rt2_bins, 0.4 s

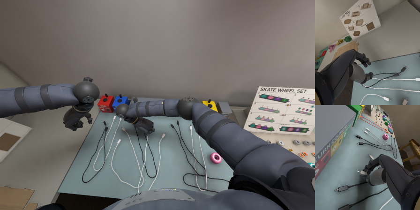R 442 13 32, 6 -3 -100, -36 -93 0, 6, tips 15 36 124, 24 58 126, 6 57 125, -10 40 63, -21 39 57. L 420 300 204, 5 1 -100, 17 -99 0, 24, tips 15 -27 124, 23 -66 125, 6 -67 125, -10 -40 66, -21 -39 60. Base. Head -7 50. Camera 126 -9 640, 64 -8 -77, -12 -99 0

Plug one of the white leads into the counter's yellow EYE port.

0 127 128 136 128 128 128 255 128 128 128 128 128 128 128 128 128 128 128 126 128 128 126 128 128 128 128 128 128 190 128 128 128 128 128 128 128 128 128 128 128 128 128 128 128 128 128 128 128 128
